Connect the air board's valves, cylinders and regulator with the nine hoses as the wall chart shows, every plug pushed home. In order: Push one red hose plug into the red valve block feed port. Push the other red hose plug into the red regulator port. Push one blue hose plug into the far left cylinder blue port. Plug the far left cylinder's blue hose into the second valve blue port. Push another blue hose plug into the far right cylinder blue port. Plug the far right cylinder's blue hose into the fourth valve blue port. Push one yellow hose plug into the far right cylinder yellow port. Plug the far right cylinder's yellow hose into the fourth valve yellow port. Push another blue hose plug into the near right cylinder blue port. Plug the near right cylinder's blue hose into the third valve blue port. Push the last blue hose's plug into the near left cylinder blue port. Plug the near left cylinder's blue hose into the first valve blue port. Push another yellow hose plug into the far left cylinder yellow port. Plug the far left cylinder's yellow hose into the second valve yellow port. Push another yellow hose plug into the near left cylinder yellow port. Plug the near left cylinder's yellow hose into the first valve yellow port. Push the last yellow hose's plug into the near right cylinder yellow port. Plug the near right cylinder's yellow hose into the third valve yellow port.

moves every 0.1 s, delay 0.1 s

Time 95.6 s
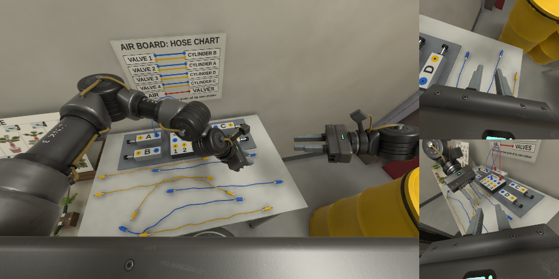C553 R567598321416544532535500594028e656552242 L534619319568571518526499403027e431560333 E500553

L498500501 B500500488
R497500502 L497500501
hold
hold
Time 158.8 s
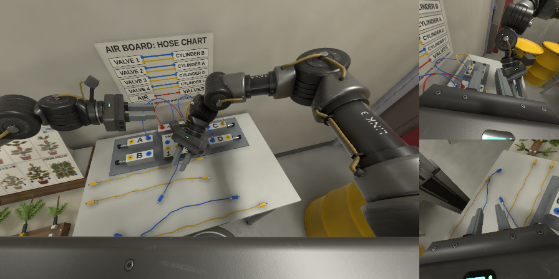C553 R467617307460570441417500556028e555546331 L452578340591528532533501406027e345562273 E500553

R482509493 L494494502498500499500
R488506496 L497497501
R492504498
R495501499
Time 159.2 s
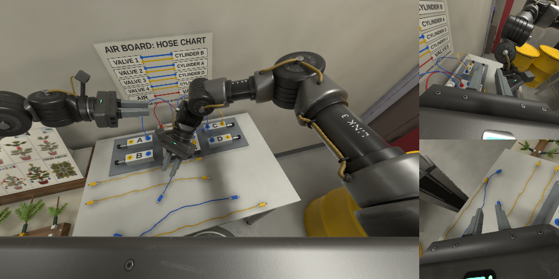C553 R460619305461571441416500554028e547548330 L449576340591528532533499406027e344561271 E500553

R498500499500500500500
hold
R501500500
hold
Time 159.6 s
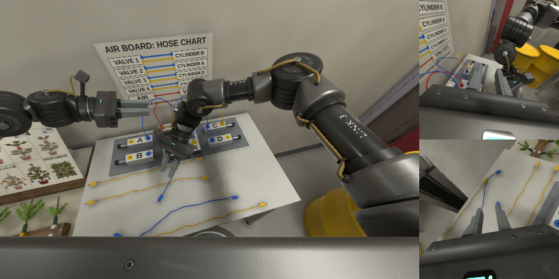C553 R459619305461571441416500554028e547548330 L449576340591528532533499406027e343561271 E500553

B500500503
B500500516
B500500534
R498500499 L498500499 B500500548
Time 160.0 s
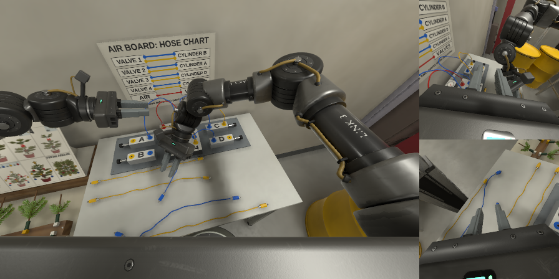C553 R459619305461570441416500554028e546548330 L449576340591528532533499406027e343561271 E500553

B500500551
B500500543
B500500526
hold
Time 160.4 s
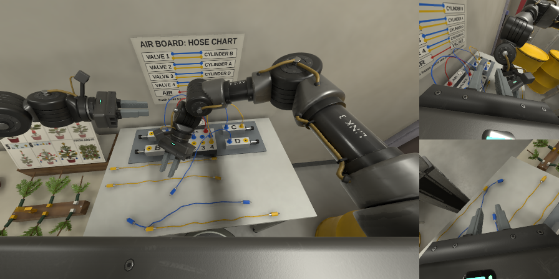C553 R460620305462571441416500554028e547548330 L449577341591527532533499406027e345561271 E500553

R504500501 L505499501
R503500501
hold
hold
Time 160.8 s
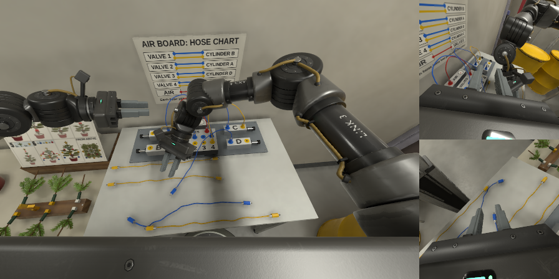C553 R459620305461571441416500554028e546548330 L450576340591528532533499406027e343561271 E500553

L499500500
hold
hold
hold
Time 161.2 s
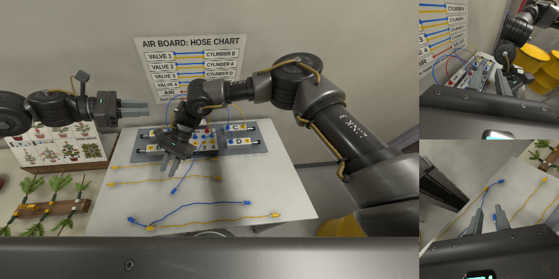C553 R459619305461571441416500554028e547548330 L450576341591528532533499406027e343561271 E500553

hold
R500501500
R500509500500501500500
R501519500500503500500
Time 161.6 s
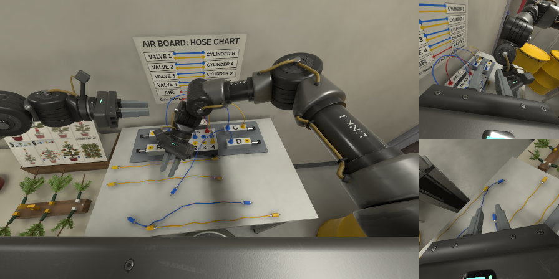C553 R460620305461571441416500555028e547549330 L450576341591528532533499406027e344561271 E500553

R501530500500505500500
R501534500500506500500
R500533500500505500500
R500528500
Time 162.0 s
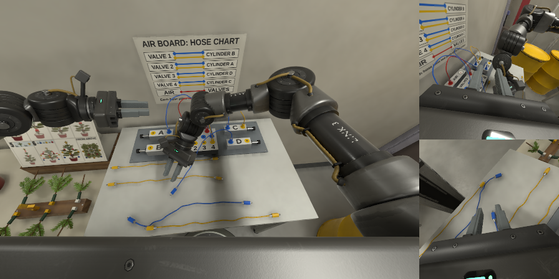C553 R460633305458571443420500560028e548558330 L450576341591528532533499406027e344561271 E500553

R500521500
R500515499
R500510499
R501506500
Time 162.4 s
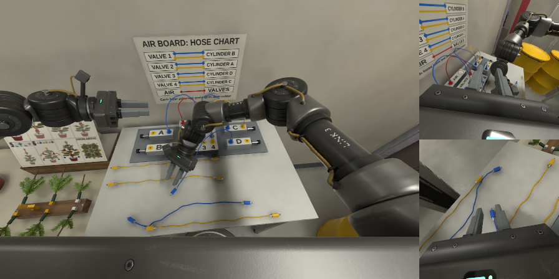C553 R460639305457571444420500561028e547563329 L450576341591528532533499406027e344561271 E500553

hold
hold
R500500500
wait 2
R499508498500499500500
R498517497500498500500
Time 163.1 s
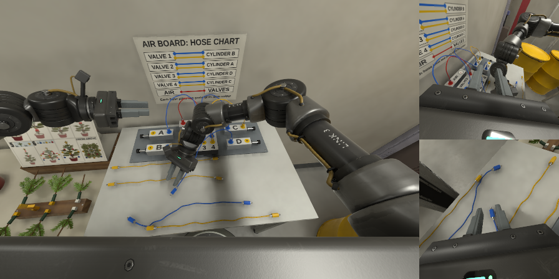C553 R460640305457571444420500561028e547564329 L450576341591528532533499406027e344561271 E500553

R497527496499497500500
R497531496500496500500
R498532496500497500500
R499528496
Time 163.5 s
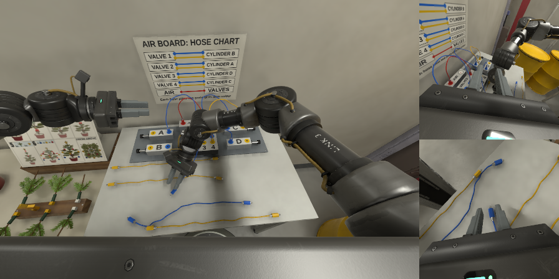C553 R459650303460570441418500557028e541570326 L450576341591528532533499406027e344561271 E500553

R499522498
R499516499
R500511500
R500506500
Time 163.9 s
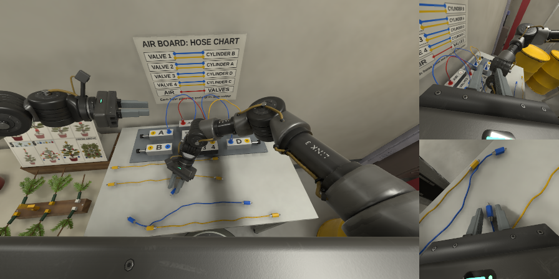C553 R458659303460570441418500557028e539575325 L450576341591528532533499406027e344561271 E500553

R500503500
R500501500500500500472
hold
hold
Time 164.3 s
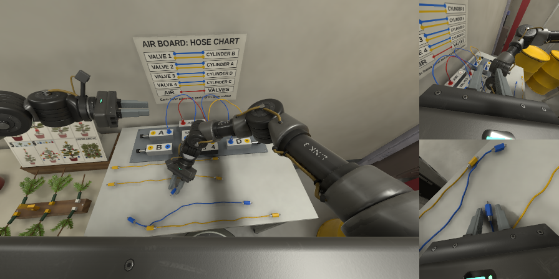C553 R458660303460570441418500557020e538576325 L450576341591528532533499406027e344561271 E500553

hold
hold
hold
R501489499
R501476500501499501500e506480507
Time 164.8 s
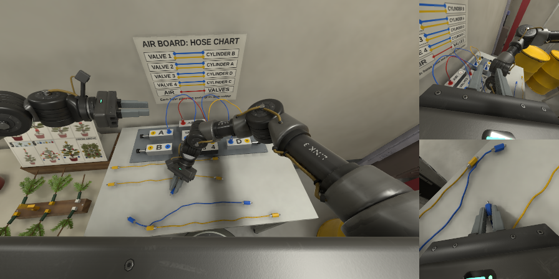C553 R458659303460570441418500557014e539575325 L450576341591528532533499406027e344561271 E500553

R504459504504494505500
R508450508507487511500
R512448513512480520500
R515453518517476528500
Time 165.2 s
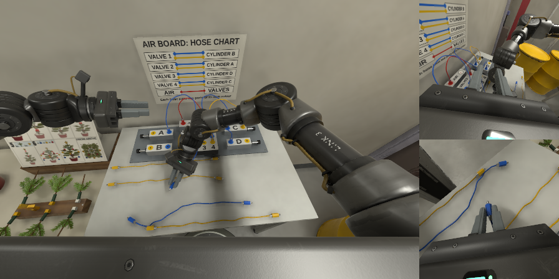C553 R461641306459571442411484543014e545561329 L450577341591528532533499406027e344561271 E500553

R517459522521480534500
R517463524524487537500
R517465527528497537500
R517467530532504534500e574497495
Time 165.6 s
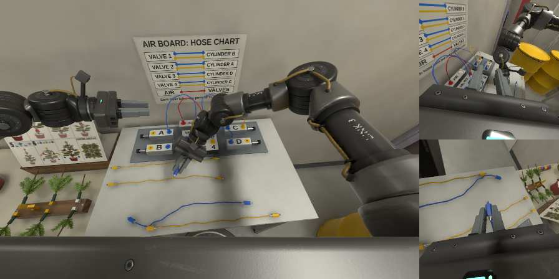C553 R467627315438564455425435512014e567553331 L450577341591528532533499406027e344561271 E500553

R519470532537509527500e567496491
R520472534542511521500e557494488 Le500502500
R521475535545512512500e544491489
R522477537546512503500e531487491
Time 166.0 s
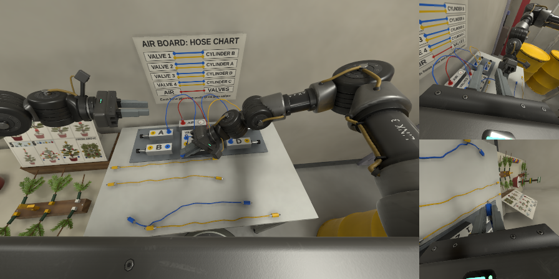C553 R475615328417556498446419478014e590550327 L450576341591528532533499406027e343561271 E500553

R524481539545512494500e514481495
R524485542544512486500
R523494544540513477500
R520501547534514470500
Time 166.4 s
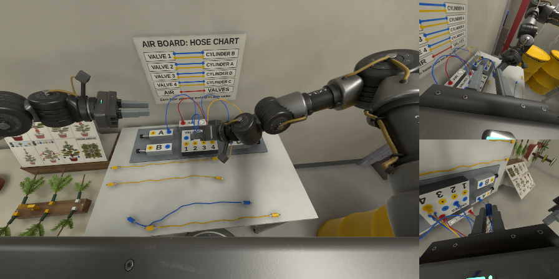C553 R484609343429556543430450449014e591542326 L450576341591528532533499406027e343561271 E500553

R515514547523518467500
R509525545513523468500
R506536543504529474500
R504546539496533483500
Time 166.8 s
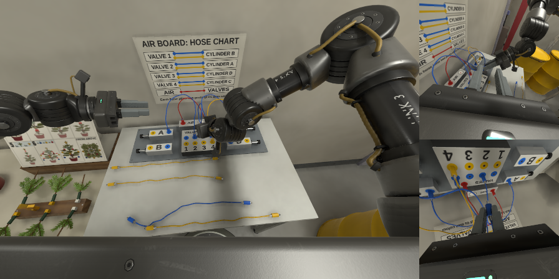C553 R489618360469566569407493464014e556529329 L450576341591528532533499406027e344561271 E500553

R504551530494527491500e446546500
R503548520496515496500e476548502
R503538511e496541504
R501529506500502500500e502533502
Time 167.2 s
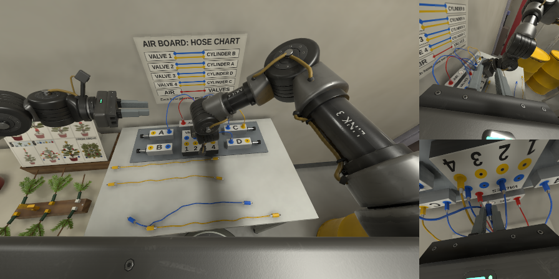C553 R490636369491571570401500487014e543545329 L450577341591528532533499406027e344561271 E500553

R499519502e504525502
R499512501
R499506500
hold
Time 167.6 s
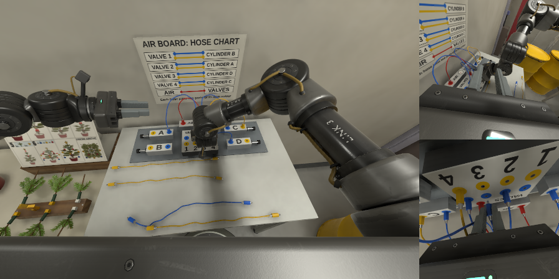C553 R490641370492571570401500488014e544552329 L450577341591528532533499406027e344561271 E500553

hold
hold
hold
hold
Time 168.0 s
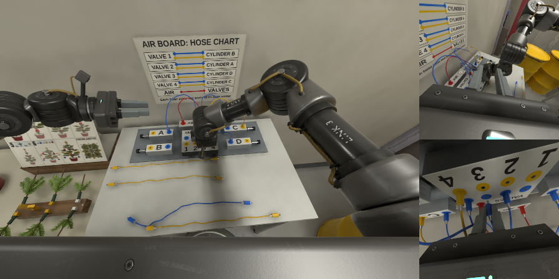C553 R489641370492571570401500488014e544552329 L450577341591528532533499406027e344561271 E500553

R501500500
R502501500
R502503499
R502505499
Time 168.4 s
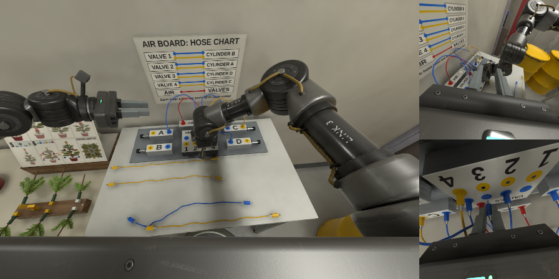C553 R490642370492571570401500488014e544553329 L450577341591528532533499406027e344561271 E500553

R501506499
R500506500
R500506500
R500506500
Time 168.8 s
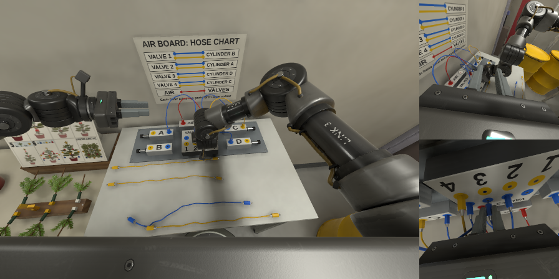C553 R490644370492571570401500488014e544554329 L450577341591528532533499406027e344561271 E500553

R501506500
R501507500
R501509500499500500500
R501510500
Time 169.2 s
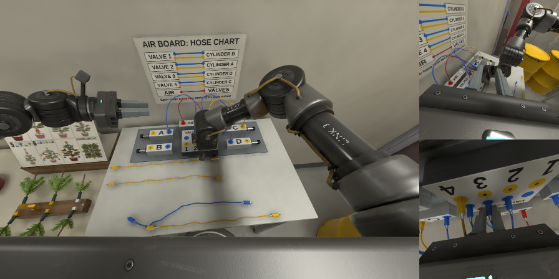C553 R490645370491570571401500488014e544556330 L450577341591528532533499406027e344561272 E500553

R501511500
R501511500
R500501501499500500500
hold
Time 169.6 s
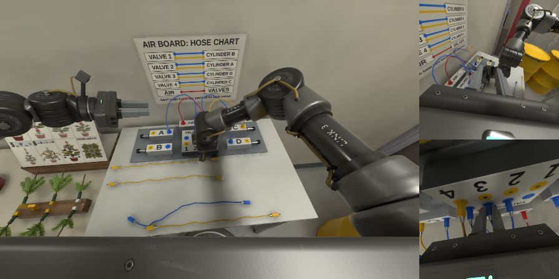C553 R490646370491570571401500488014e544557330 L450576341591528532533499406027e344561272 E500553

hold
R501501500
hold
hold
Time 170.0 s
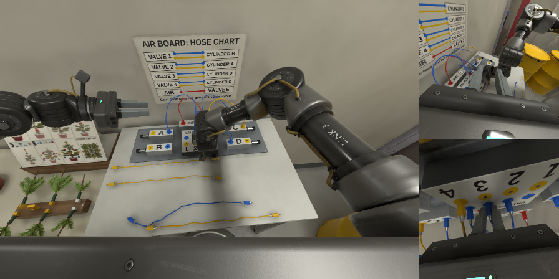C553 R490646370491570570401500488014e544556329 L450576341591528532533499406027e344561271 E500553

R501500500
R501499500499500500500
hold
hold
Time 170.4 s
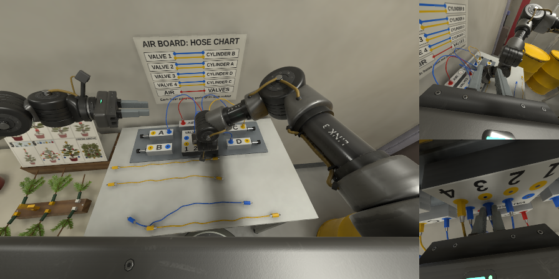C553 R490646369491571570401499488014e545556329 L450577341591528532533499406027e344561271 E500553

R501499500500500500515
R501499500500500500511
hold
hold
R500498498
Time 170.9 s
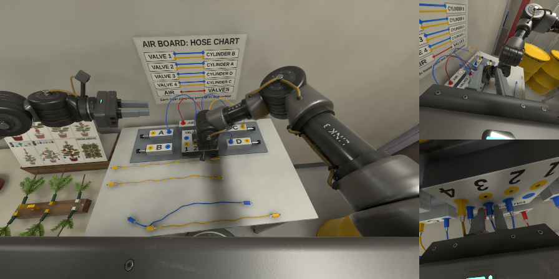C553 R490646370491571570401499488025e545556329 L450577341591528532533499406027e344561271 E500553

R500491493
R501482486
R503471476500498499500
R503463467500494500500
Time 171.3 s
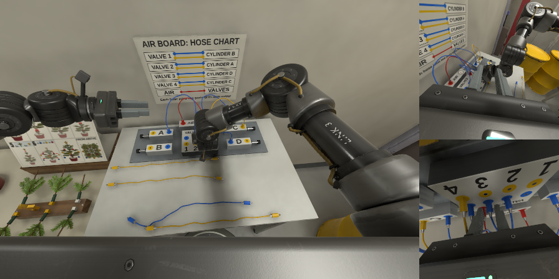C553 R490641366491571570401499487025e545552329 L450577341591528532533499406027e344561271 E500553

R503457459500484500500
R502457456499477501500
R501463458496481508500e540469502
R500471464492494516509
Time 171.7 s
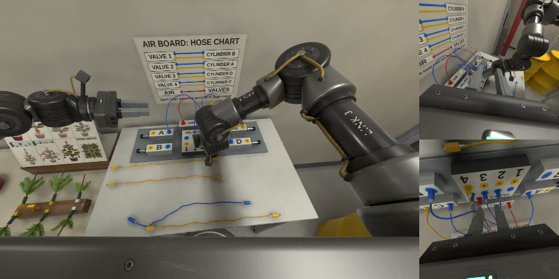C553 R491626351475571566406498467025e555539330 L450577341591527532533499406027e344561271 E500553

R499481472487509524500
R497487478482520529500
R497492482479527531500
R498493483478529530500
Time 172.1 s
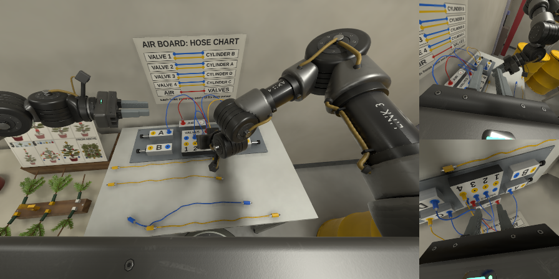C553 R490619340460571558409463483034e565539330 L450577341591528532533499406027e344561271 E500553

R498493483477528529500
R497493484476528528500e512503500
R497495483475528528500e511502500
R496495483475528526500e508502499
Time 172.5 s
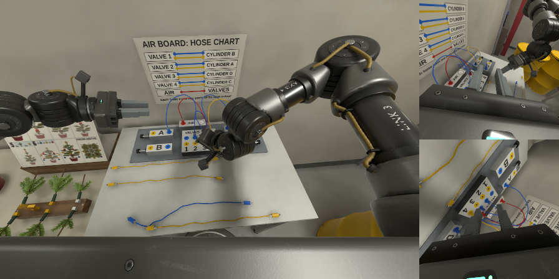C553 R489616334453571552433433532034e570540330 L450577341591528532533499406027e344561271 E500553

R496495483474528526500e508502500
R496495483473528525500e508504500
R497496483472528524500e508502500
R496497483471528523500
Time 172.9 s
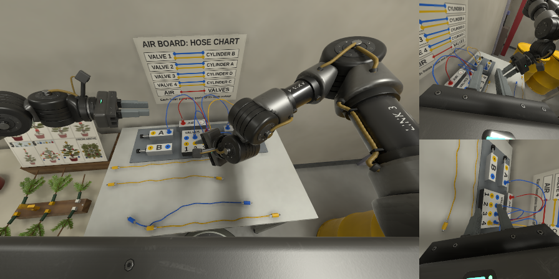C553 R488614327447571546477435573034e573541330 L450577341591528532533499406027e344561271 E500553

R496497483471529522500
R495498482471530521500
R495497481471529520500
R494498481472528519500
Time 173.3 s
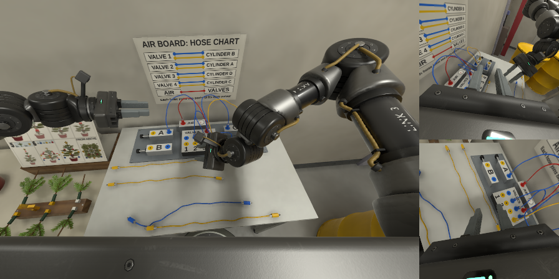C553 R486613321443571540525468591034e572541330 L450577341591528532533499406027e343561271 E500553

R495498482478522514500
R496498484485515509500
R497498488493507505500
R498499492497503502500
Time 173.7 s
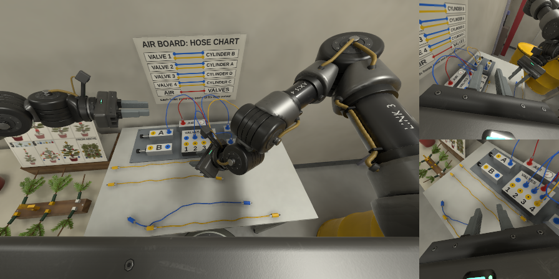C553 R484612314440571537552499585034e567537330 L450577341591528532533499406027e344561271 E500553

hold
hold
R501500499
hold
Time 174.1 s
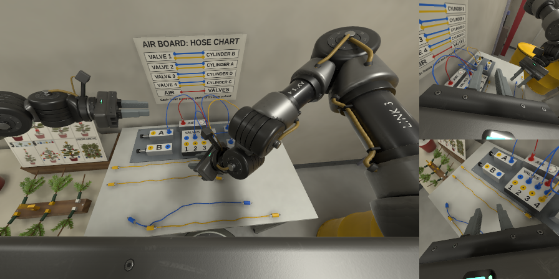C553 R484612313440571537553501585034e565537330 L450577341591528532533499406027e344561271 E500553

hold
hold
B500500504
R500500500 B500500516
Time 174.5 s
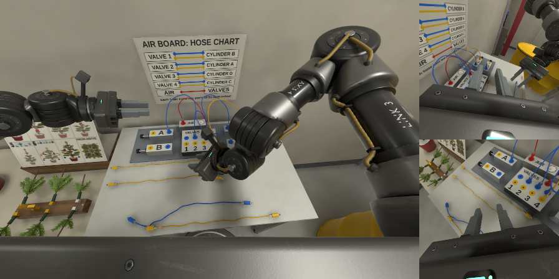C553 R484612313440571537553501585034e565536330 L450577341591528532533499406027e344561271 E500553

B500500534
R498500500 L498500499 B500500551
R497500499 B500500563
L497500499 B500500569
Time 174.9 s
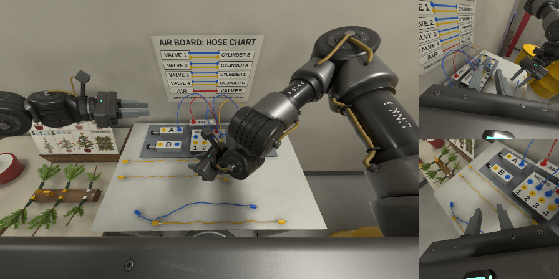C553 R483612313440571537553501585034e565537330 L449577341591528532533499406027e343561271 E500553

B500500568
B500500563
B500500552
B500500535
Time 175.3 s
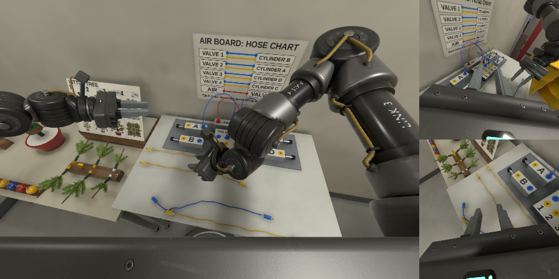C553 R484612313440571537553501585034e565537330 L449577341591528532533499406027e344561271 E500553

B500500518
L503500500
R503500501
hold
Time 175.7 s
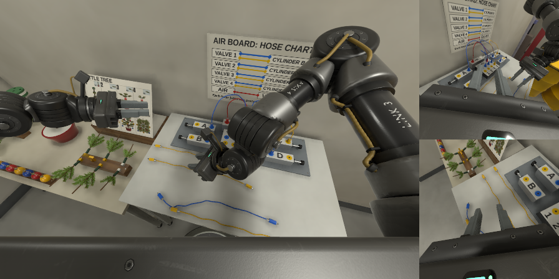C553 R484612313440571537553501585034e565537330 L450577340591528532533499406027e344561271 E500553

hold
L499500500
hold
hold
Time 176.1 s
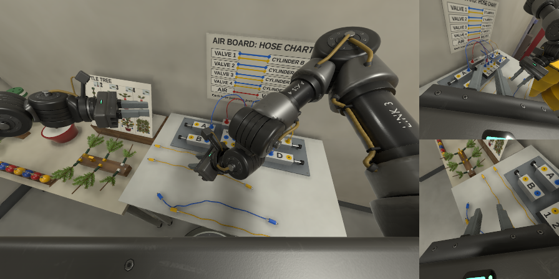C553 R484612313440571537553501585034e565537330 L450577341591528532533499406027e344561271 E500553

hold
R494506507
R485513514
R472524520
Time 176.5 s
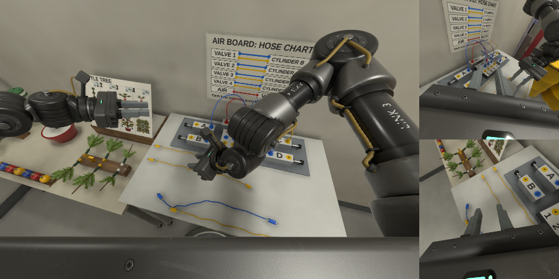C553 R481614315440571537553500585034e566541331 L450577341591528532533499406027e344561271 E500553

R461531517500499500500
R451535498501498501500
R447533476501498501500e441536493
R448528456501498501500
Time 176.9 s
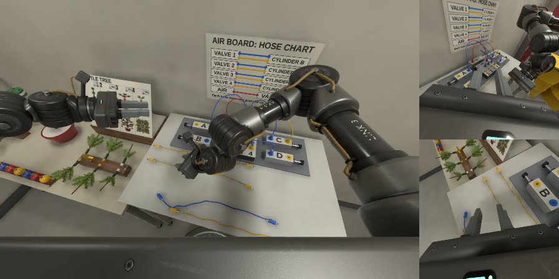C553 R464627315439571536551501586034e554559330 L449577340591528532533499406027e343561271 E500553

R454521451
R464518455e441530480
R474517465e461540480
R484517478e484546484
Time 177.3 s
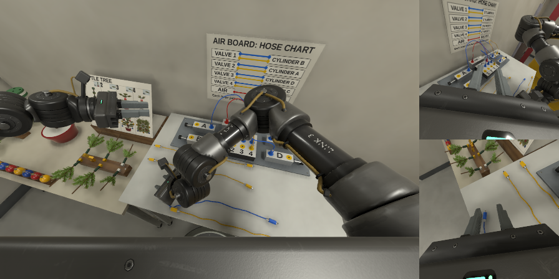C553 R450635300439571536551500586034e532570324 L450577341591527532533499406027e344561271 E500553

R491515488e498540488
R497512495e507531493
R499508498e508521496
Re506511498
